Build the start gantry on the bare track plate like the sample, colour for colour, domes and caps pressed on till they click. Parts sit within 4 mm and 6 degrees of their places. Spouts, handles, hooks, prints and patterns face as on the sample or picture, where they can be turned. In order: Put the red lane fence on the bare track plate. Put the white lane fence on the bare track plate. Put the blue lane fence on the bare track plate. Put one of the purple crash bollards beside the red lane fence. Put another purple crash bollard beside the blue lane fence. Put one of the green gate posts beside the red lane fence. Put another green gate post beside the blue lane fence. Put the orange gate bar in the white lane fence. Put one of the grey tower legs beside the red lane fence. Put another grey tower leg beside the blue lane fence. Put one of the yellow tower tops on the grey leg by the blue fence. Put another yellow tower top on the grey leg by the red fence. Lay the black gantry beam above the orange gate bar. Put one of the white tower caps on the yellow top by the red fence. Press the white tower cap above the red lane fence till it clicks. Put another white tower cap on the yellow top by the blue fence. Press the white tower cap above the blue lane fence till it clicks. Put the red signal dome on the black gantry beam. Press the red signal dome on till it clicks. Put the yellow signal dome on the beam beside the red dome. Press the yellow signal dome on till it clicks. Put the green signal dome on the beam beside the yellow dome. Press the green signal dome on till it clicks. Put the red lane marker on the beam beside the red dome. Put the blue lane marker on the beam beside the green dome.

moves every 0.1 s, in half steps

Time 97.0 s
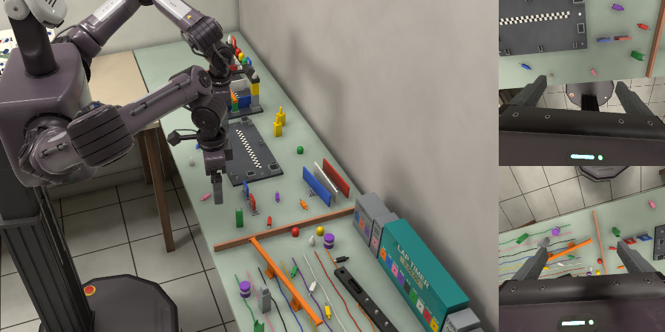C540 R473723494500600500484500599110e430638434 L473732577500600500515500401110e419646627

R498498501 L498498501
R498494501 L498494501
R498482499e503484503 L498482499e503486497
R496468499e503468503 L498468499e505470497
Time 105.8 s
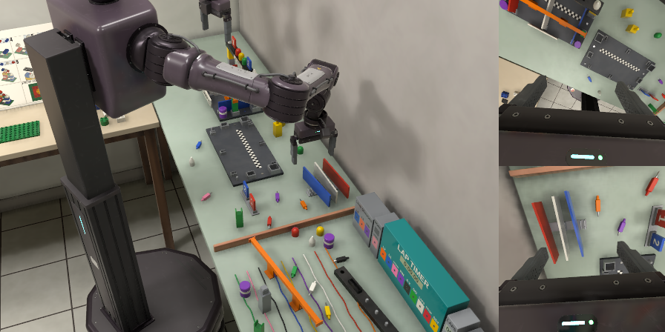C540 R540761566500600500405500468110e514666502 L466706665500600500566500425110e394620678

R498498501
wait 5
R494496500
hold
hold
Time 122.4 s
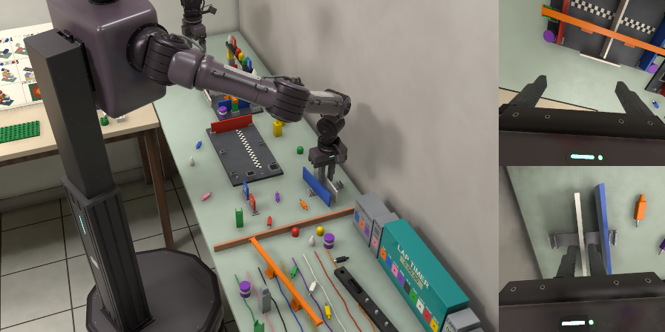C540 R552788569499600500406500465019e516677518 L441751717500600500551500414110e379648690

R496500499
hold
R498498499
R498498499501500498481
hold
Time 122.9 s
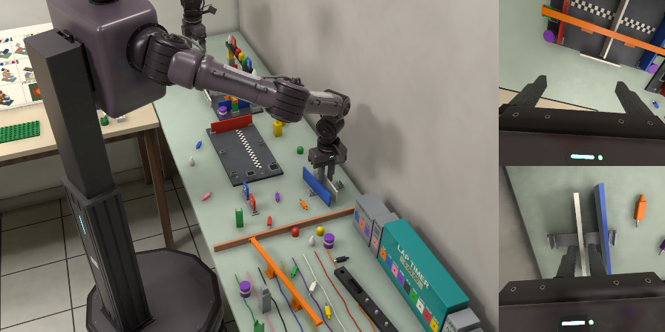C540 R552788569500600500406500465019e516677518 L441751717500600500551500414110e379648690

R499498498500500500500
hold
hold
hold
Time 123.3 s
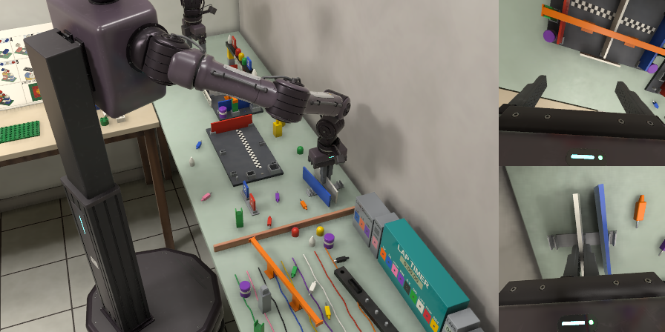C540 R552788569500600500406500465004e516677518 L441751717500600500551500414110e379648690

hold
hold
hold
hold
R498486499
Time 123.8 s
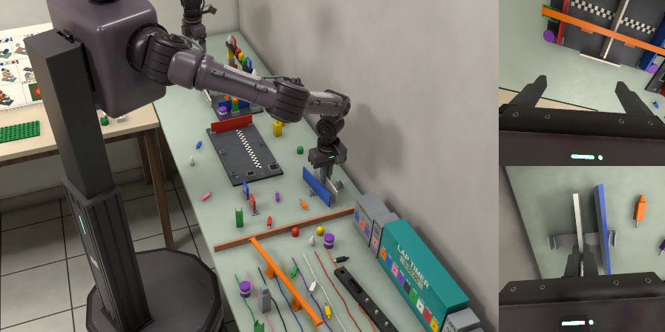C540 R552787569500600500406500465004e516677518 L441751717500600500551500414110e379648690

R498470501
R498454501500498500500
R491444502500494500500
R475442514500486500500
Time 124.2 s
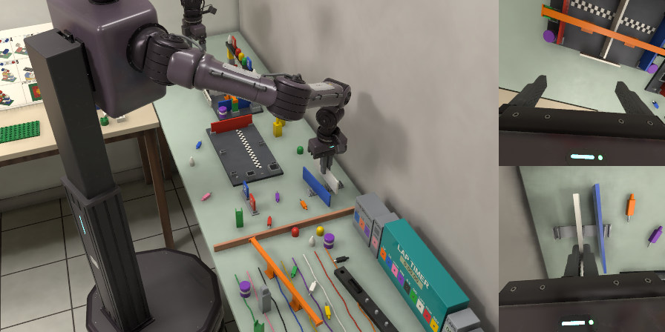C540 R551777570500600500407500462004e517673514 L441751717500600500551500414110e379648690

R460448526500476500500
R451462536500468500500e506484510
R446478539500464500500e507490521
R443490540498464499500
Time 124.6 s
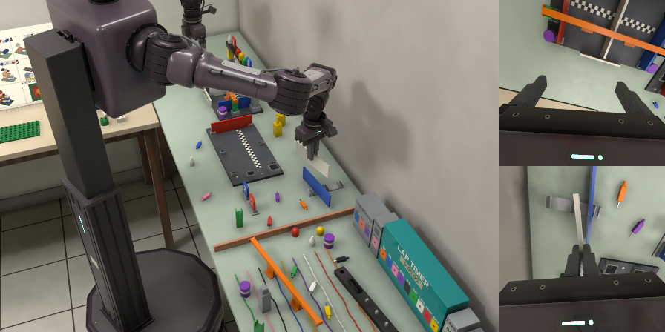C540 R540770579500600500420500440004e517670514 L441751717500600500551500414110e379648690

R446494539500466500500
R446498539500464500500
R444500539500464500500
R443500540500464500500
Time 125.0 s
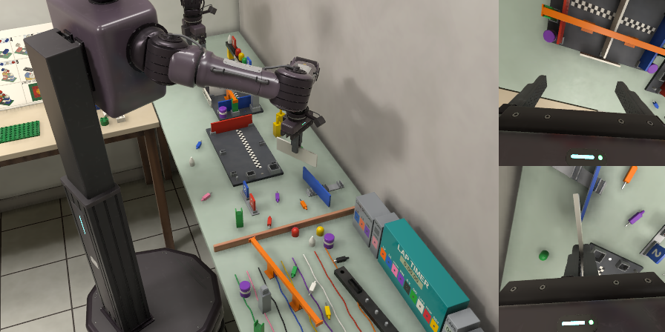C540 R528770588500600500439500421004e518671520 L441751717500600500551500414110e379648690

R443502540499464502500
R446502539500466500500
R446504539502466501500
R446506539502464501500e501502550
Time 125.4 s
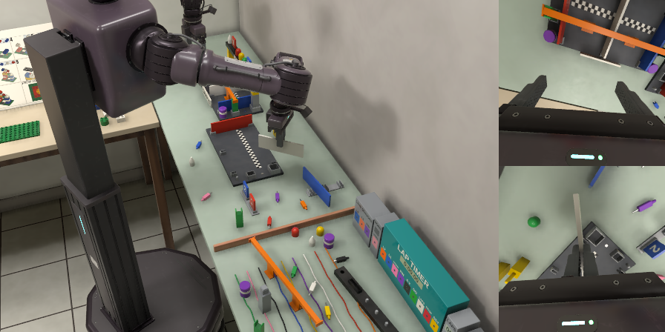C540 R516771597500600500463500407004e518673528 L441751717500600500551500414110e379648690

R446506539500464500500e500502554
R446504539500464500500
R444506539500464500500
R446508539500464500500
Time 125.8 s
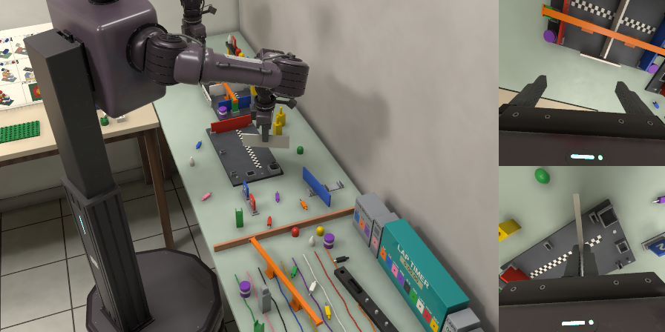C540 R504773606500600500491500400004e518674538 L441751717500600500551500414110e379648690

R446508537500466500500
R446510537502466501500
R449510536502468501500
R456512532500470500500
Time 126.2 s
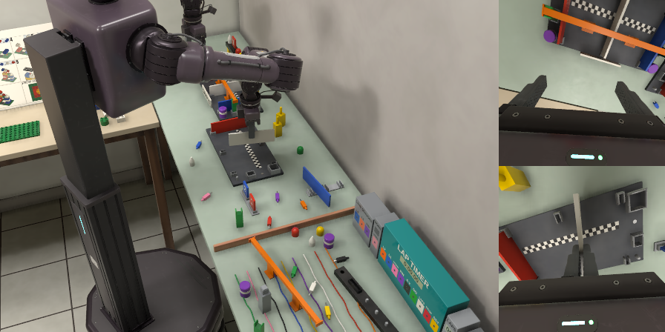C540 R492775615500600500517500401004e515676549 L441751717500600500551500414110e379648690

R462512527500474500500
R467516522500478500500
R474520518502482501500
R485522510502490501500
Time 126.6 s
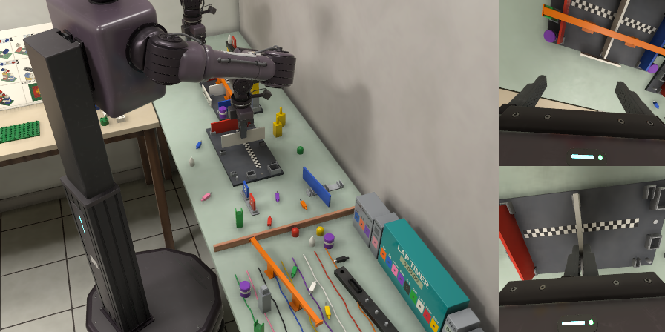C540 R486780620500600500532500405004e512678557 L441751717500600500551500414110e379648690

R493520502
R497512497
hold
hold
R501498498
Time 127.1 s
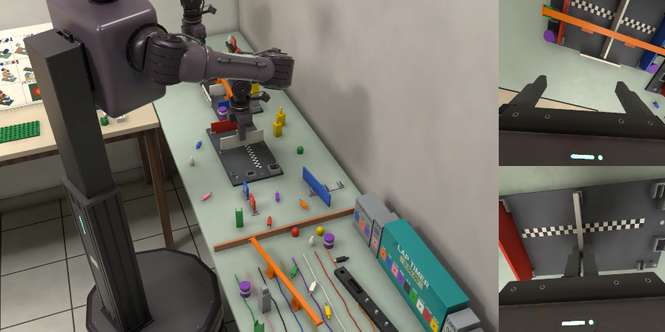C540 R485782620500600500532500405004e511680558 L441751717500600500551500414110e379648690

R501498498500498500500
R501500498
R501504496
R499508496
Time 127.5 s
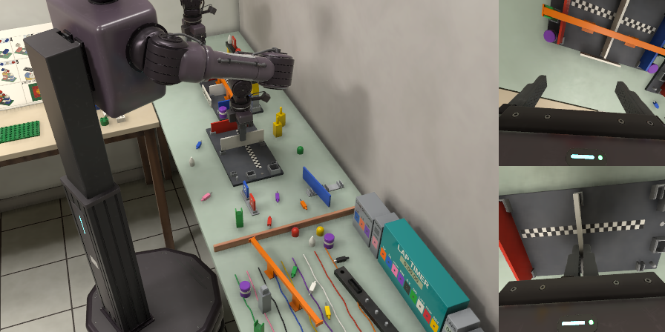C540 R485783620500600500533500406004e511680559 L441751717500600500551500414110e379648690

R499510498
R499514498
R501516498
R501518498500500500500
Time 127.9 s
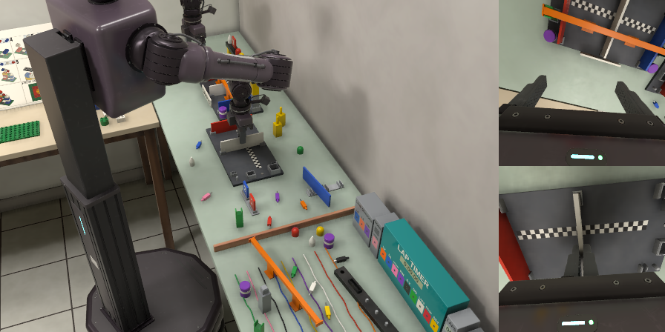C540 R485786620500600500533500406004e510682559 L441751717500600500551500414110e379648690

R501516498
hold
hold
hold
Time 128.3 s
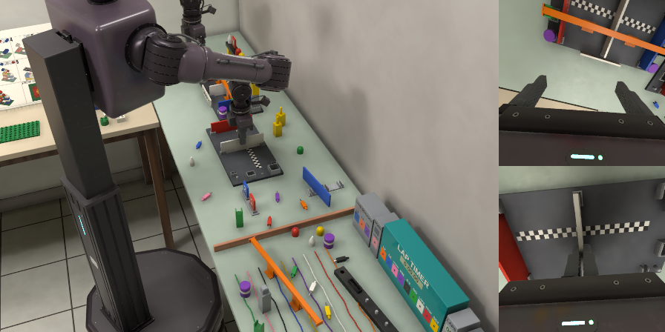C540 R485786620500600500533500406004e509682559 L441751717500600500551500414110e380648690

R501506498500500500515
R501500498
hold
R501498498
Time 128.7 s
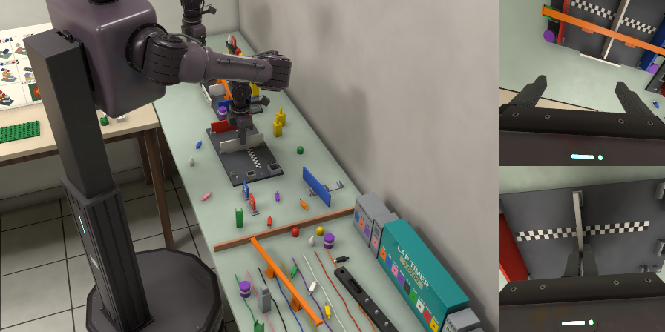C540 R485786620500600499533499406006e509682560 L441751717500600500551500414110e380648690

hold
R499494498
R497480497
R499468496
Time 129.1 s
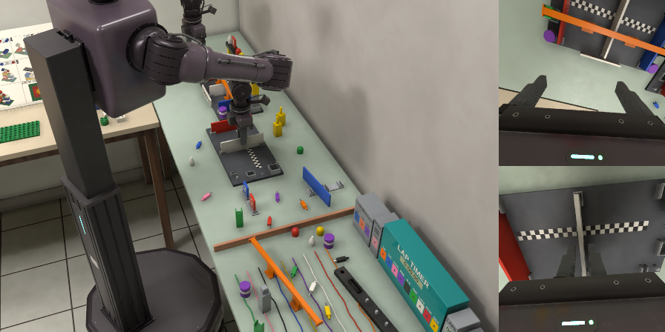C540 R485785620500600500533500406019e510681559 L441751717500600500551500414110e379648690

R506456493500504500500e512474495
R512450487500510500500
R526462472500518500500
R540480459500528500500
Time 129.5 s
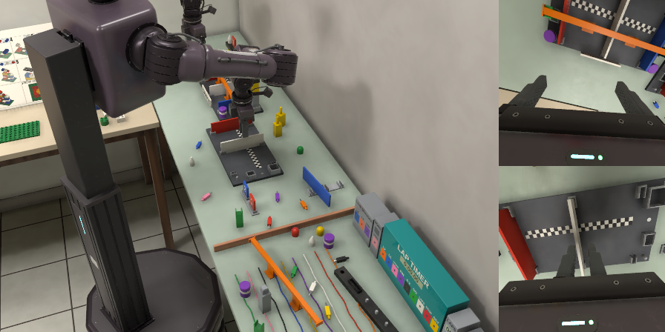C540 R488775618500600500526500403019e513676555 L441751717500600500551500414110e379648690

R549490451500534500500
R550494447500534500500
R549496449500536500500
R551498452500536500500
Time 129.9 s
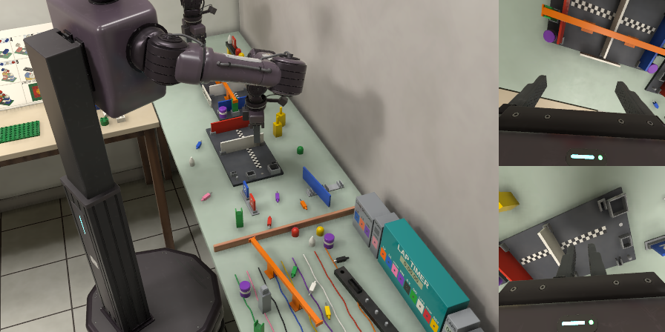C540 R500774607500600500499500400019e517675541 L441751717500600500551500414110e379648690

R551500450500536500500
R549500449500536500500
R549498449500534500500e504488455
R549498449500534500500
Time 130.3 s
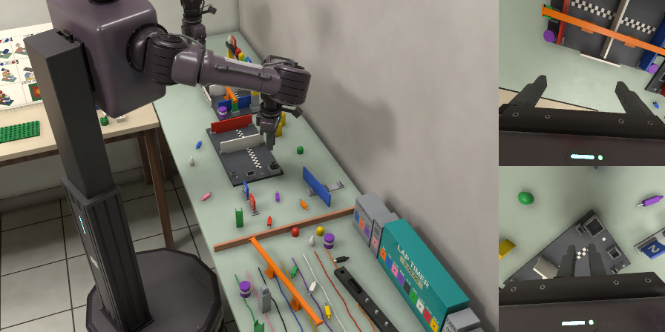C540 R511774596500600500472500404019e518673529 L441751717500600500551500414110e379648690

R551500450501536498500
R549500449500536500500
R549500451500536500500
R551500452500536500500
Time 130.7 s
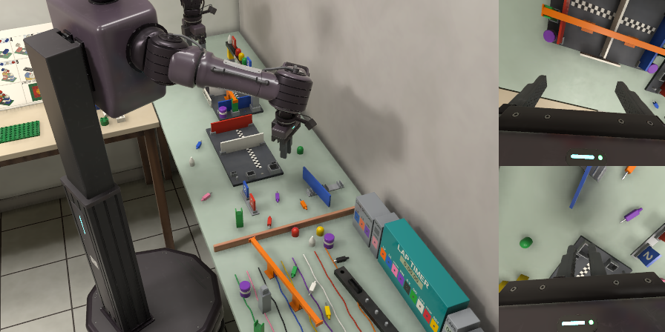C540 R523774585500600500446500416019e518672519 L441751717500600500551500414110e379648690

R551500450500534500500
R549502451500534500500
R546504453500534500500
R546502454500534500500
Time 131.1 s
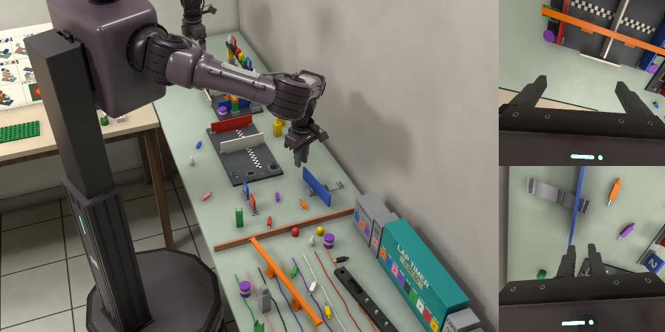C540 R534775575499600500425500433019e516671511 L441751717500600500551500414110e379648690

R543502458501530498500
R535506462499526498500
R529510471498522499500
R522514479500516500500
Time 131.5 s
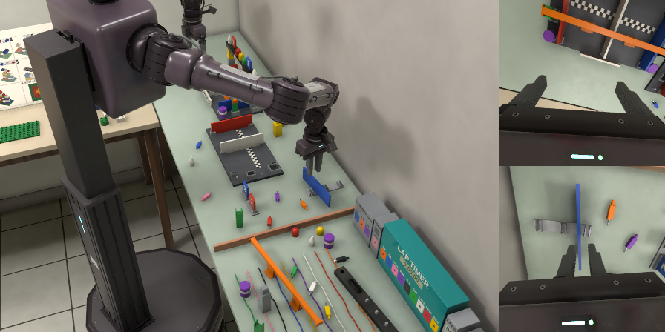C540 R543776566500600500413500451019e515671508 L441751717500600500551500414110e379648690

R512518487500510500500e502502509
R505518491500506500500
R501510498
hold
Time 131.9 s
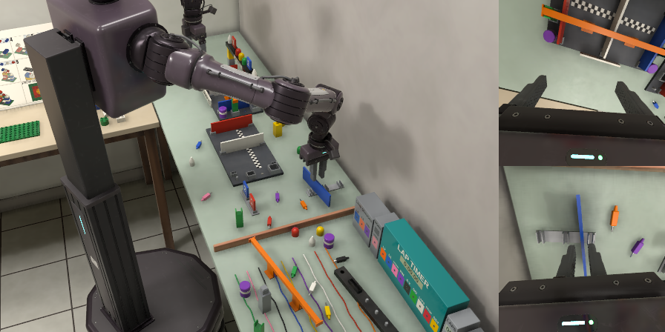C540 R545780565500600500410500455019e515672508 L441751717500600500551500414110e379648690

hold
hold
R497510497
R496520499
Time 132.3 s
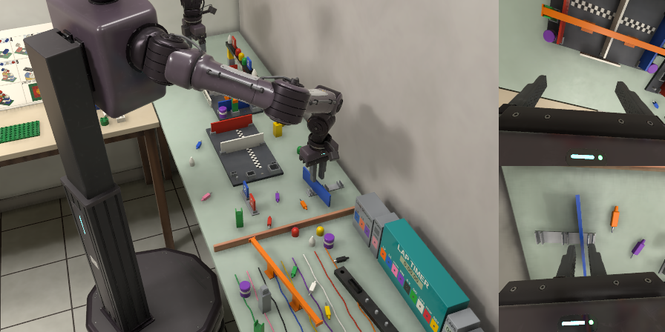C540 R545782564500600500411500455019e515672509 L441751717500600500551500414110e379648690

R498524499
R498524499
R496522499
R498516499
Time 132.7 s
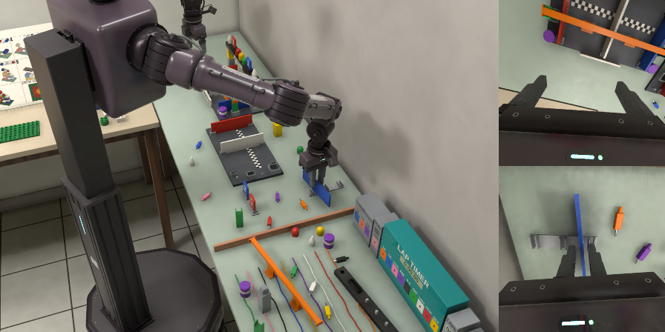C540 R545787564500600500411500455019e515675511 L441751717500600500551500414110e379648690

R498506499
R498500499
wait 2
R498498499501500498481
hold
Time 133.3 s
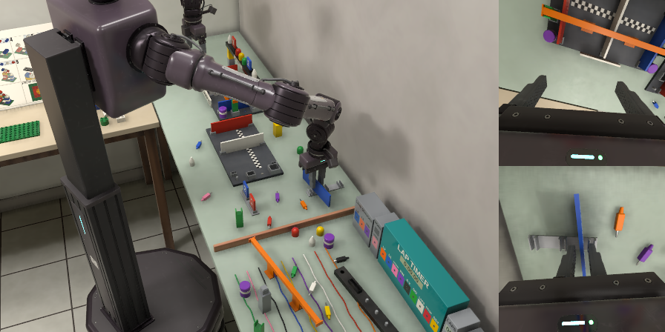C540 R545788565500600500411500455019e515675511 L441751717500600500551500414110e379648690

hold
hold
hold
hold
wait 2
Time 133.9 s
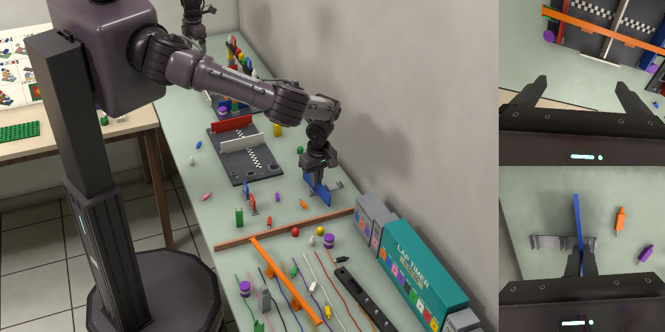C540 R545788565500600500411500455004e515675511 L441751717500600500551500414110e379648690

R498484499
R498470499500498500500
R494458500500494500500
R484454504500490500500
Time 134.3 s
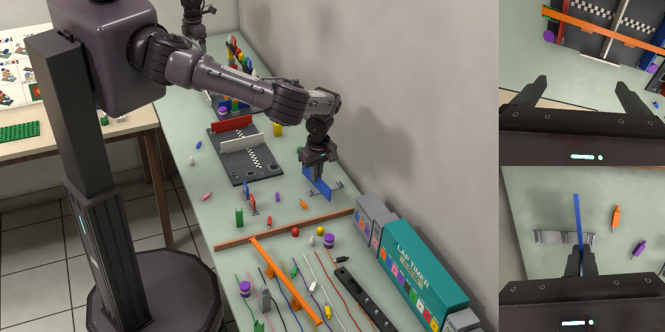C540 R544781565500600500412500452004e515673508 L441751717500600500551500414110e379648690

R474464512500482500500
R466476518500472500500
R459486520499466502500
R457490521500464500500
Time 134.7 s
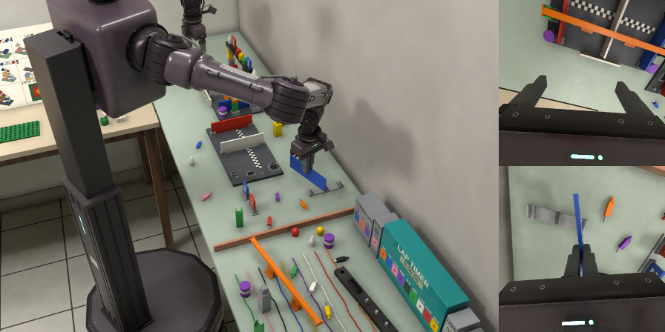C540 R536776569500600500425500434004e515671507 L441751717500600500551500414110e379648690

R454494523500464500500
R455496521500466500500e507498521
R455496521500464500500
R456496523500464500500
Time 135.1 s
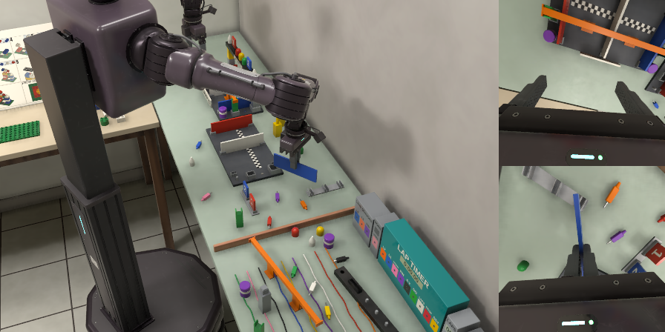C540 R527775574500600500446500416004e516670509 L441751717500600500551500414110e379648690

R455498521500464500500
R455498521500464500500
R457498521500466500500
R457498521500466500500
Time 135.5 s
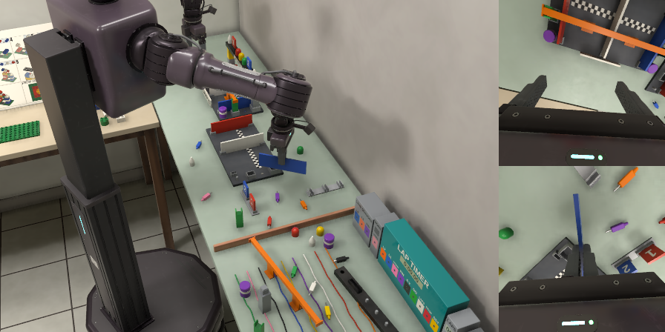C540 R517775579501600500471500404004e517671513 L441751717500600500551500414110e379648690

R457498521500464500500
R457500521500464500500
R457500521500464500500
R455500521502464501500
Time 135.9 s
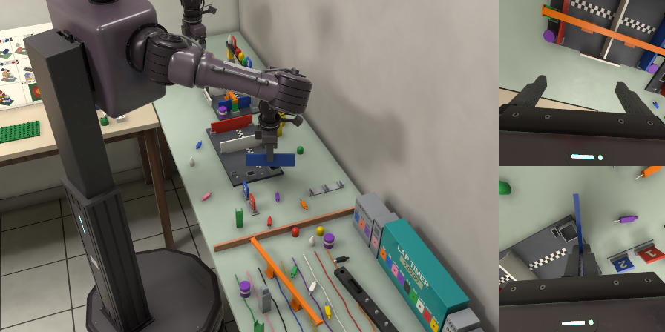C540 R507775584501600500499500400004e518672518 L441751717500600500551500414110e379648690

R457500521502466501500
R459502520500468500500e504502538
R464504517500470500500
R469506516500474500500
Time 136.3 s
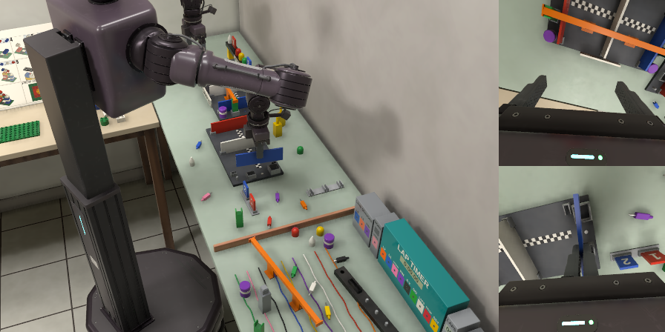C540 R499776589500600500523500403004e518673525 L441751717500600500551500414110e379648690

R472512511500480500500
R479518509500484500500
R488522505500490500500
R496522499
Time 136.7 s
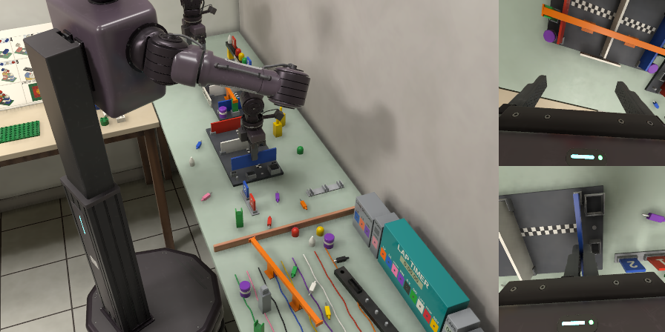C540 R495781591500600500533500406004e518676529 L441751717500600500551500414110e379648690

R499512498
hold
hold
hold
R501502498
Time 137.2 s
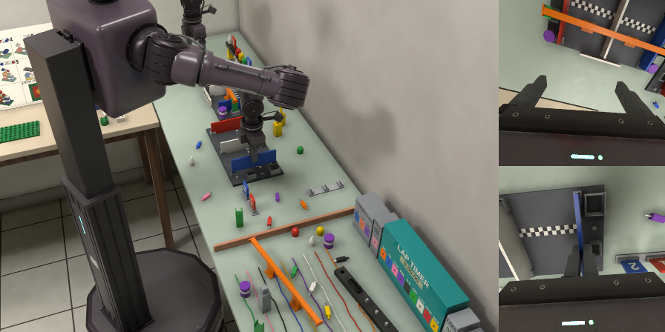C540 R495782591500600500533500406004e517677530 L441751717500600500551500414110e379648690

R501506498
R499508498
R499510498
R499514498
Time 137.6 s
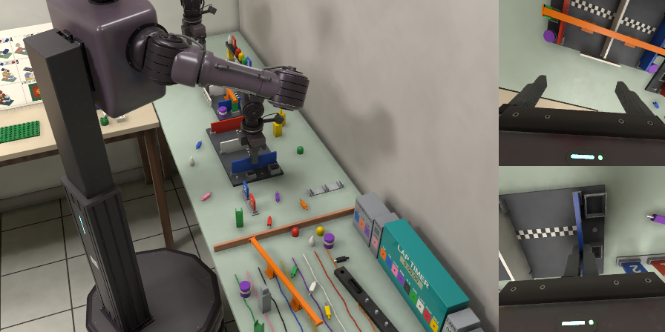C540 R495784591500600500533500406004e517677530 L441751717500600500551500414110e379648690

R499518498
R499518498
R499514498
R499512498
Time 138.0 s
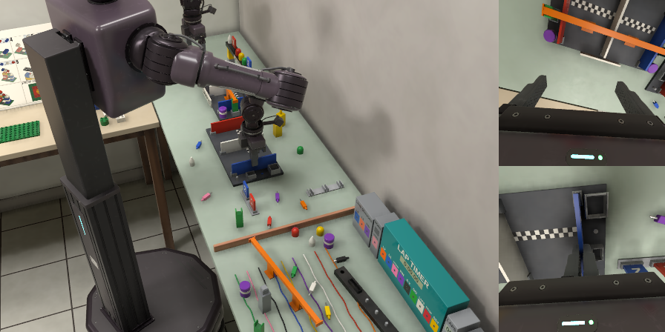C540 R495786591500600500533500406004e517679531 L441751717500600500551500414110e380648690

hold
hold
R499506498500500500540
R499502498502500501540
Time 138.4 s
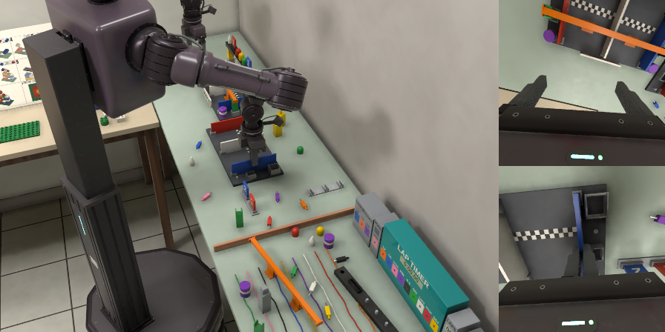C540 R495786591501600500533500406004e517679531 L441751717500600500551500414110e380648690

R499500498502500501540
R499498498500500500540
R499496498500500500537
R500494500
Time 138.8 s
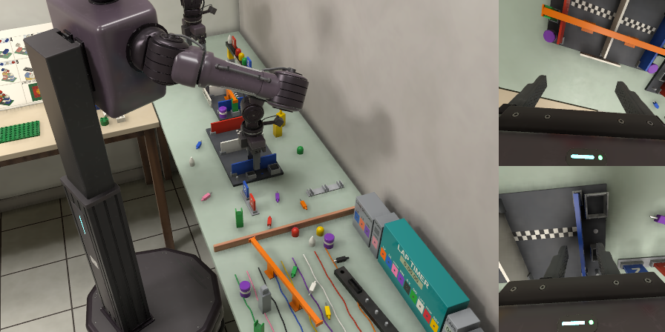C540 R495786591500600500533500406044e517679530 L441751717500600500551500414110e379648690

R501482498
R502470494
R509462482500506500500
R520462466500514500500
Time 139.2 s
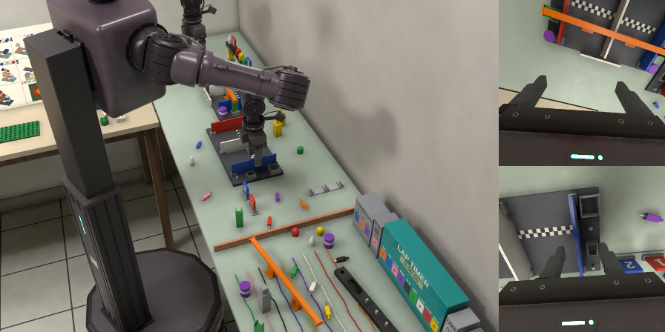C540 R497779589500600500530500405053e518676527 L441751717500600500551500414110e379648690

R534472443500524500500
R545484425500530500500
R552492417500532500500e489474420
R553498411500534500500e482474421
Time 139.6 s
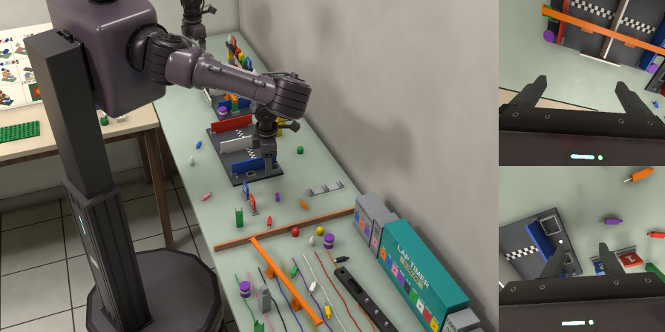C540 R508776572500600500507500400053e516670510 L441751717500600500551500414110e379648690

R555500412500536500500e477476423
R555502412500536500500
R553502413500536500500
R553502413500536500500
